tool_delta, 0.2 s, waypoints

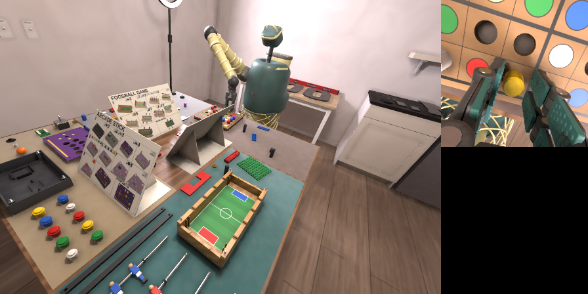R 154 610 1477, 1 100 0, -87 1 48, 33. Base. Camera 667, 7 56 82, 99 -13 0

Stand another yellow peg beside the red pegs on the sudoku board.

R502505469500500500523
